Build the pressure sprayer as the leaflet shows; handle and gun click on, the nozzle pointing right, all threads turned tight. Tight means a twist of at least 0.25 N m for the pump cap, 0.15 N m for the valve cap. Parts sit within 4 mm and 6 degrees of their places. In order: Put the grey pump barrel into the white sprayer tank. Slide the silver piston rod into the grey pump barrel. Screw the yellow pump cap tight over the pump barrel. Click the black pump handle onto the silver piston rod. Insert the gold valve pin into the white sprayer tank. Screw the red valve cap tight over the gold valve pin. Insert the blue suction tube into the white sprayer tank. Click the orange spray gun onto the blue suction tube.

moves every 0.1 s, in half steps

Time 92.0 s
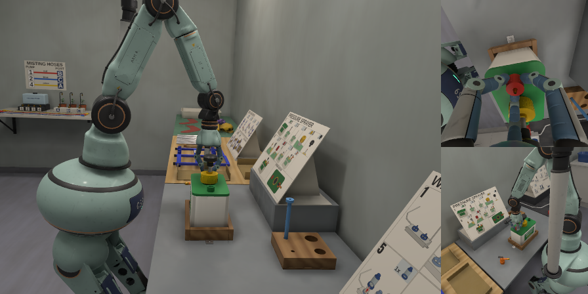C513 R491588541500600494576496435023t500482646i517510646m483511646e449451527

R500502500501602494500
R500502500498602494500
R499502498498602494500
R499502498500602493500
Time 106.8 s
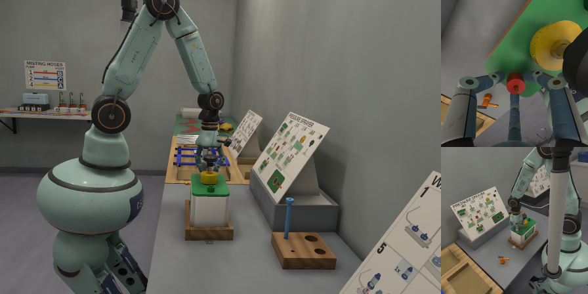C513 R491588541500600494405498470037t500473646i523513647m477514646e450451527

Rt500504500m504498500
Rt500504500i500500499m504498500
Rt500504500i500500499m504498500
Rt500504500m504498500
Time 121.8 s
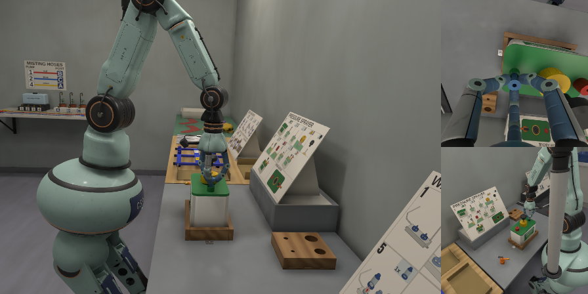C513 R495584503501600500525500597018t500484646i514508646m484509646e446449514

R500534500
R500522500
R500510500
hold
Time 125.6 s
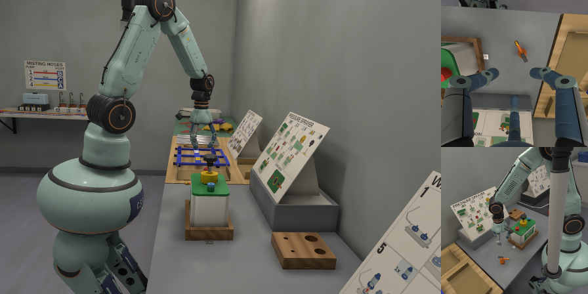C513 R480575586500600499536501593062t500461646i534519646m466520646e444451540

R494604539
R497608520
R498598507
R498582501
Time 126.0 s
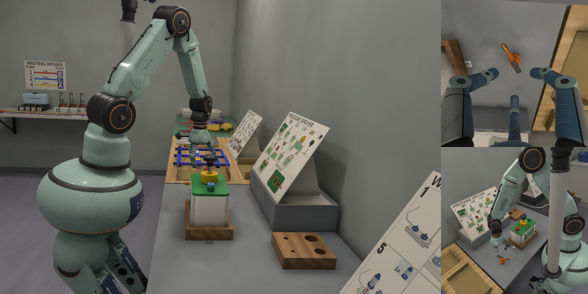C513 R479599593500600499536501593062t500461646i534519646m466520646e456462555

R497556500
R497534500
R500516500
hold
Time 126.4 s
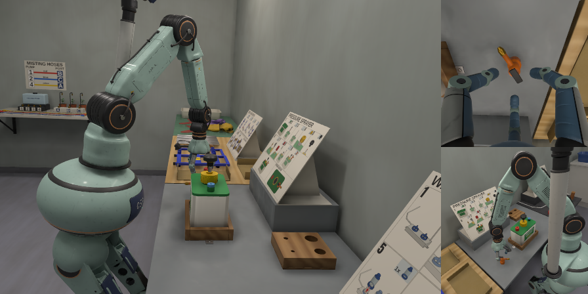C513 R479607593500600500536500593062t500461646i534519646m466520646e460467559

R500500500
hold
hold
R494508499
R489520498
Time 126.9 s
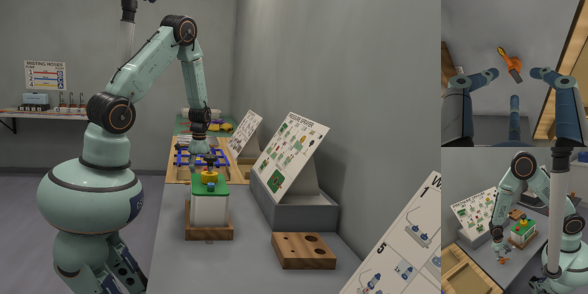C513 R479608593500600500536500593062t500461646i534519646m466520646e460467560

R489538498500502500500
R494556499
R500562500
R500560500
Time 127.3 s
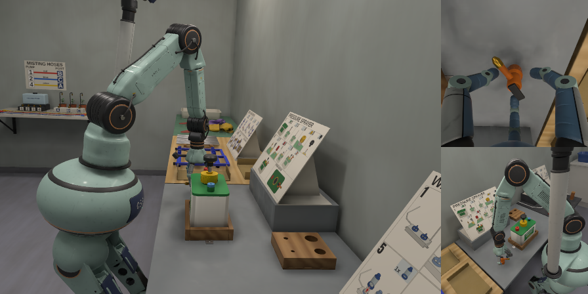C513 R477617593500600500537500593062t500461646i534519646m466520646e464474566

R500544500
R500528500
R500512500
hold
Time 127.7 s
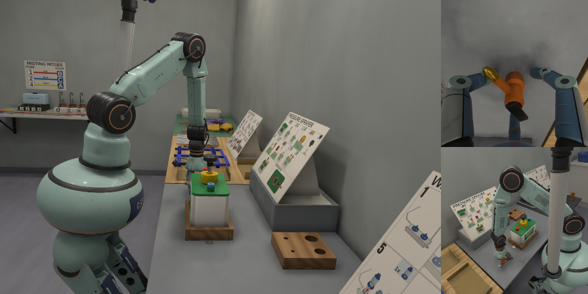C513 R477626593500600500537500593062t500461646i534519646m466520646e467480569

R500500500
hold
hold
Rt500504500i496498500m504498500
hold
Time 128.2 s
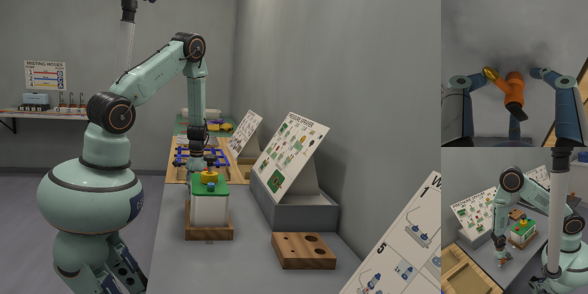C513 R477626593500600500537500593061t500462646i533519646m467520646e467480569

Ri496498500m504498500
Rt500504500i496498500m503498500
Rt500504500i496498500m503498500
Ri496498500m503498500
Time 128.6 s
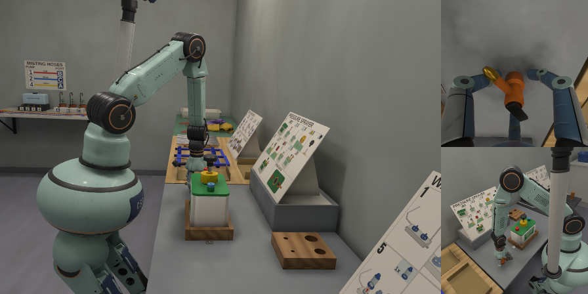C513 R477626593500600500537500593050t500467646i528516646m471517646e467480569

Rt500504500i496498500m503498500
Rt500504500i496498500m503498500
Ri496498500m503498500
Rt500504500i496498500m500500501
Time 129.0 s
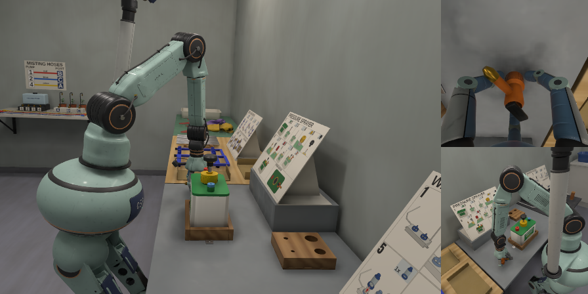C513 R477626593500600500537500593042t500471646i524514646m474515646e467480569

Rt500504500i496498500m498501500
Ri496498500m498501500
Rt500504500i496498500
Ri496497500
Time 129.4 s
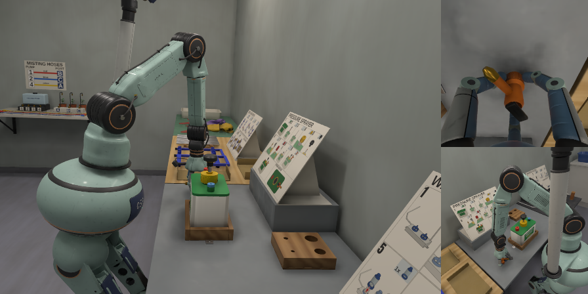C513 R477626593500600500537500593037t500475646i520512647m473516646e467480569

Rt500499500i500499500
Rt500507497i489493495m511493496
Rt500513494i483490490m519489492
Rt500514495i483490491
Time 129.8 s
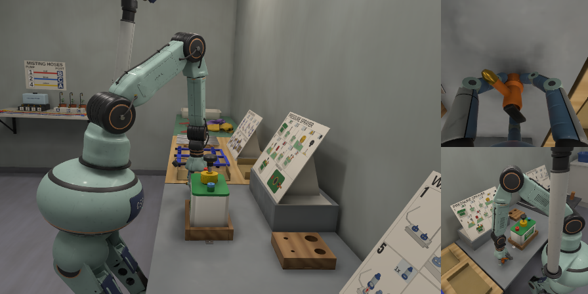C513 R477626593500600500537500593029t500478645i516509645m476513645e467480569

Rt500515494i482490490m520489491
Rt500518492i479488487m523487488
Rt500519490i478487485m525485486
Rt500520490i477487485m526485486
Rm526484485
R500498500t500521489i476486484m527484484
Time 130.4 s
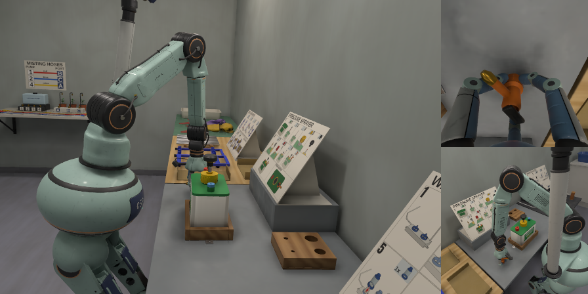C513 R477626593500600500537500593027t500479645i515508645m477514645e467480569

R500490500i475486483m528483484
R500478500t500522488m528483483
R500458500i474486482m529482482
R499438498t500523488
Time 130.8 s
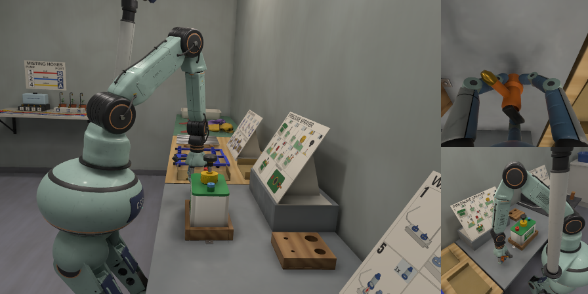C513 R477619593500600500537500593027t500480645i515508645m477514645e465476567

R499418498t500523487i473485481m530481481
R499402498t500525486i471484479m532480479
R498396501t500526485i470483477m534479477
R499394498
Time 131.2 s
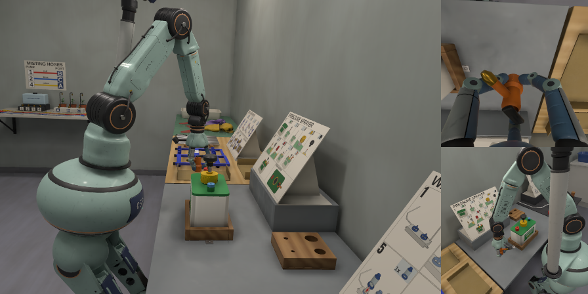C513 R477598593501600501537499593026t500480645i514508644m477513645e455462555

R500396497
R501394494500498500500
R503396480500494500500
R507402462498488501500
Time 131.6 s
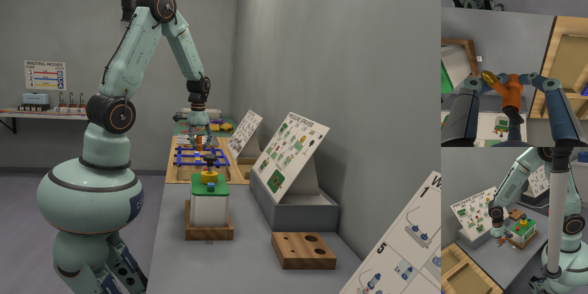C513 R477577591501600501535499594026t500480645i514508644m477513645e443451541

R512422442498482501500
R518440423498476501500
R520460406498472501500
R523476399497468500500
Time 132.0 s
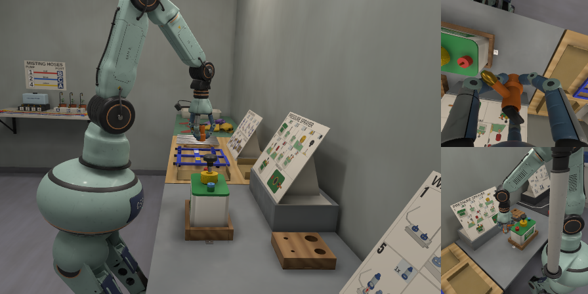C513 R481563572500600502516498599026t500480645i514508644m477513645e434445526

R522488397497468500500
R522492395497466500500
R523492392497466500500
R522494395497468500500
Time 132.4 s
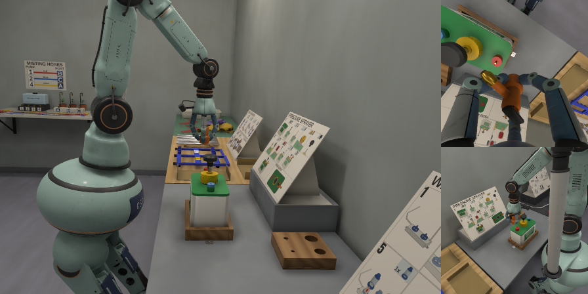C513 R486561549500600502490498600026t500480645i514508644m477513645e426444518

R522494395497468500500t500526484i471484478
R524494394497466500500
R523494392496466498500
R522496395496468498500
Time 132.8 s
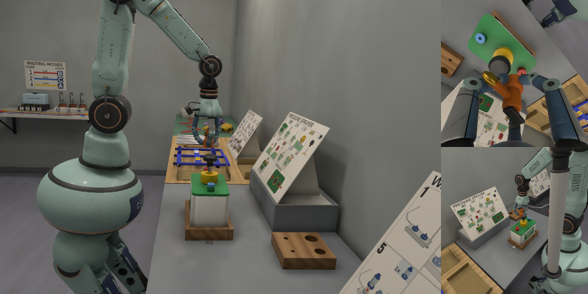C513 R490559530500600502469498595026t500480645i514509644m477514645e422443517

R522504395497468500500
R522520397497468500500
R520546411496472498500
R517568428496478498500
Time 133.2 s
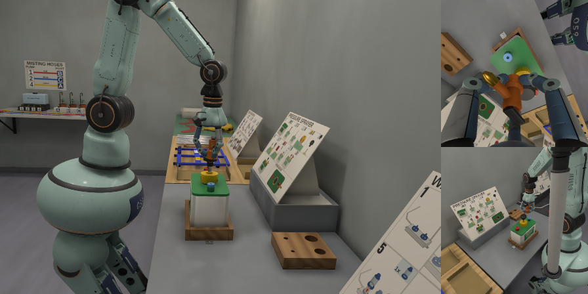C513 R494566507500600502446498584026t500480645i514509644m477514645e429444517

R511574455497486500500
R506568478497494500500
R501550492497498500500
R499532498
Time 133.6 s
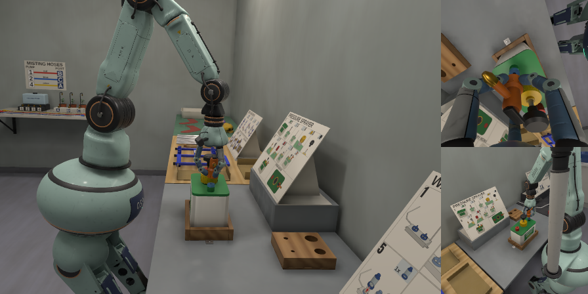C513 R495578503500600502442499582026t500480645i514509644m477514645e442447514

R500514500i471484479m534478476
hold
hold
hold
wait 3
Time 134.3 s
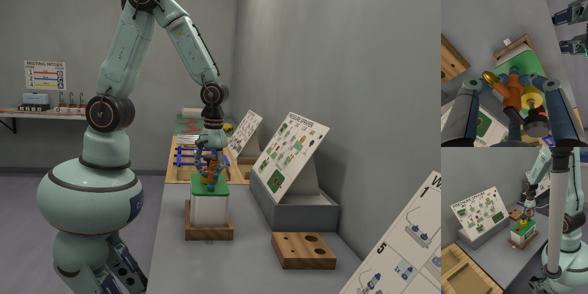C513 R495579503500600501442499582026t500480645i514509644m477513645e443448514

R498504497500498497500
R496510495502494496500
R495514496502494496500
R494516495502494496500
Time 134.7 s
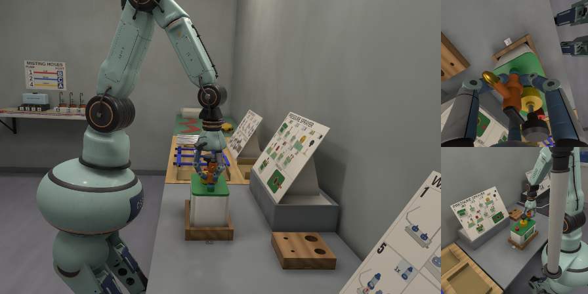C513 R495581502502600502440500580026t500480645i514509644m477513645e444448513

R498518497502496496500
R499520498
R499522498
R500520500
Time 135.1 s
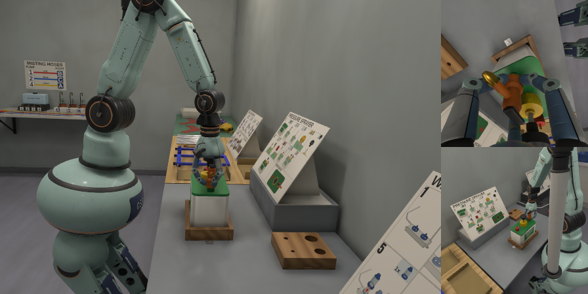C513 R494586501504600503438500579026t500480645i514509644m477513645e447449512

R500520500
R500518500
R500518500
R500520500
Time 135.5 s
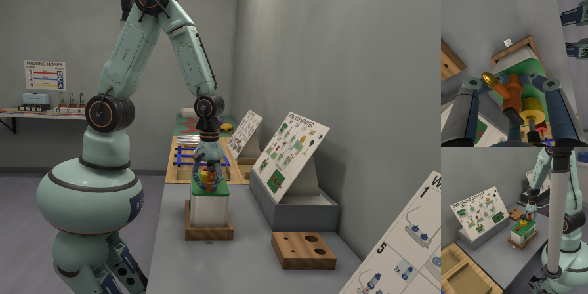C513 R494589501504600503439500579026t500480644i514509644m476514645e450451512

R500524500t500525486i470482476m534480478
R500526500
R500526500
R501526502
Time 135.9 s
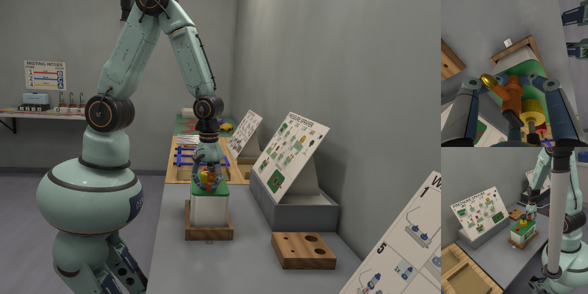C513 R494589501505600503438501579026t500481644i513509643m476514645e450451511

hold
Ri472482478
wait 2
R503514500
R501504502
R501496502
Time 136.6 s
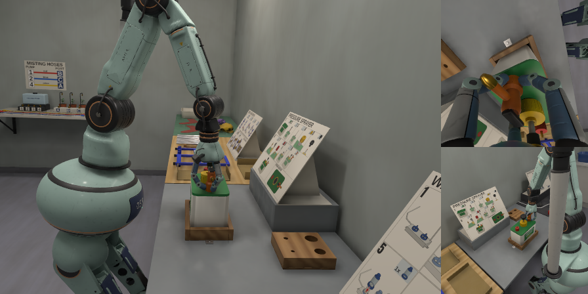C513 R494589501505600503439500579026t500480644i513508643m476514645e450451512

R503490500
R502490499
R500492500
hold
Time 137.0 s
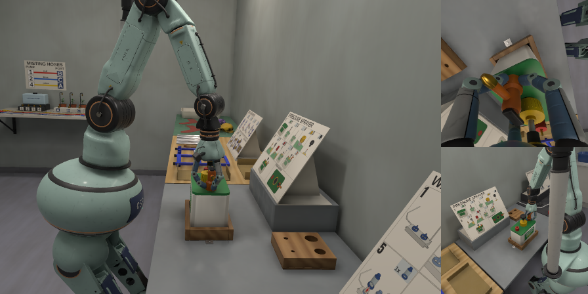C513 R494588501504600503439500579026t500480644i513508643m476514645e449450512

hold
hold
R500500500
R500502500
R500504500
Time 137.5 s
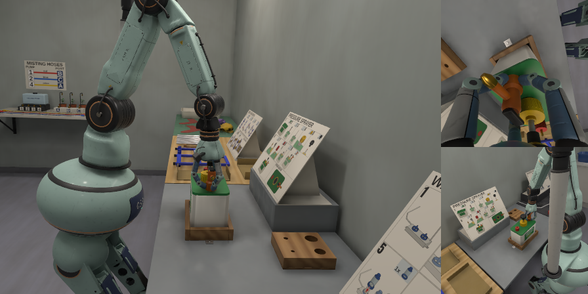C513 R494588501504600503439500579026t500480644i513508643m476514645e449450512

R500506500
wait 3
Rt500514494i484491491m519489491
Rt500499500i499500500m501500500
Rt500498500i502501500m498501500
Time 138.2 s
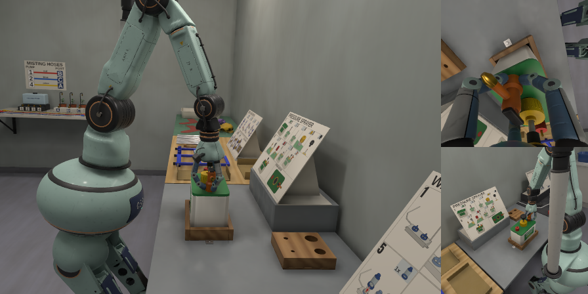C513 R494589501504600503439500579028t500479645i514509644m476514646e450451512

Rt500496500i503502500m497502500
Rt500489500i513507501m491505500
Rt500483501i519511502m487507501
Rt500486501i517509502m492505501
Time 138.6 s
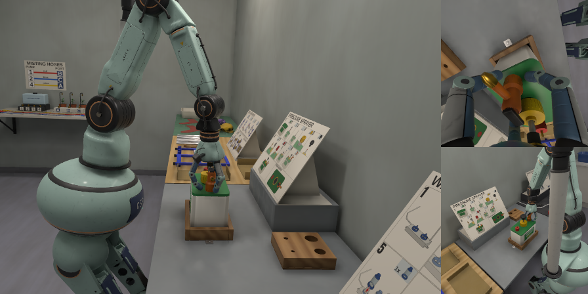C513 R494589501504600503439500579055t500465646i528517645m466520646e450451512

Rt500493501i509505501m498501500
Rm502499500
hold
hold
hold
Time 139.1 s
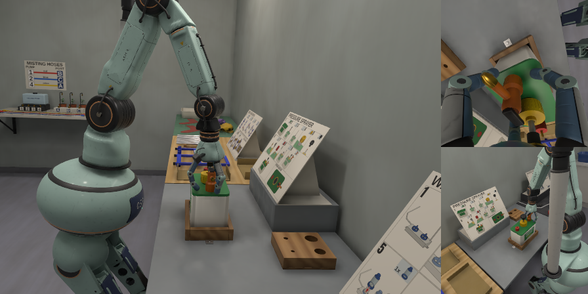C513 R494589501504600503439500579061t500461646i533519646m466520646e450451512

R500490500
R500476500
R500456500
R500436500
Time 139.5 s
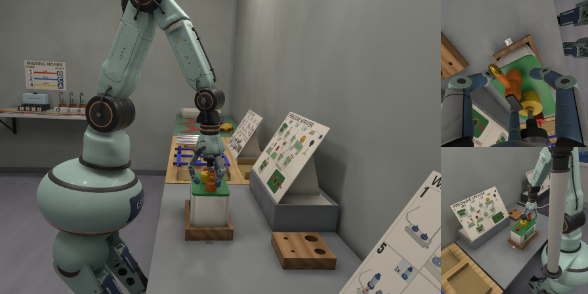C513 R495581501504600503439500579061t500461646i533519646m466520646e445449513

R500416500
R497404500
R497410500
R500426500
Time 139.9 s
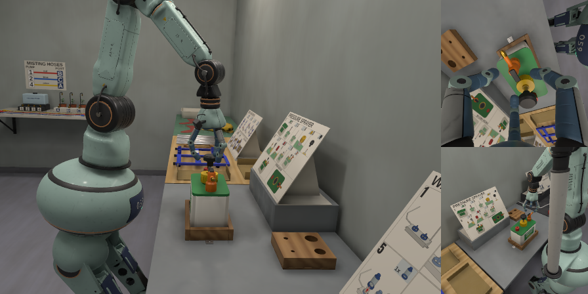C513 R494562501505600503438501579061t500461646i533519646m466520646e428444517

R500450500
R500470500
R500486500
hold
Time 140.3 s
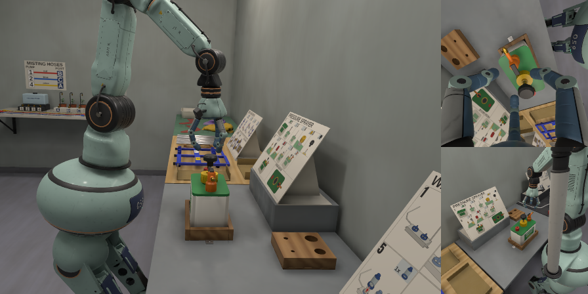C513 R494556501504600503438500579061t500461646i533519646m466520646e423443518

hold
hold
hold
hold
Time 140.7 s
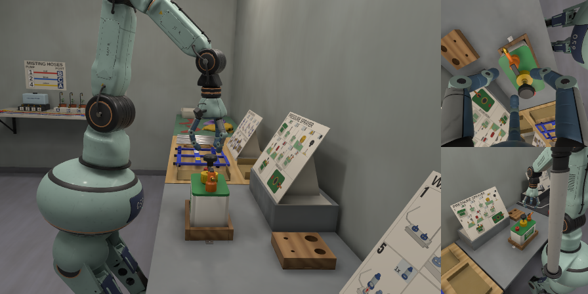C513 R494556501504600503438500579061t500461646i533519646m466520646e423443518

hold
hold
hold
hold
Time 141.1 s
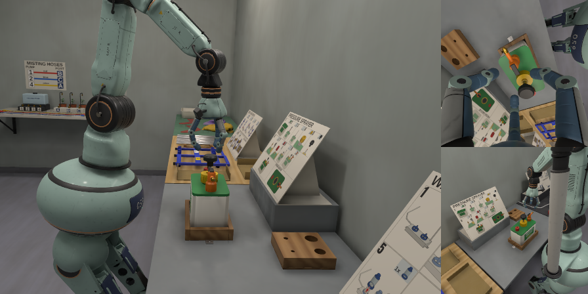C513 R494556501504600503438500579061t500461646i533519646m466520646e423443518

done
